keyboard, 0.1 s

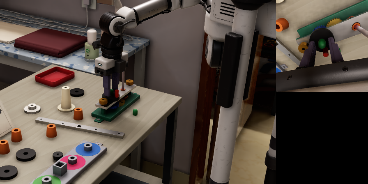R -62 637 1355, -1 100 0, 61 0 79, 29. Base. Camera 716, 2 43 90, 100 -4 0

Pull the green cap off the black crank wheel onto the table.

-
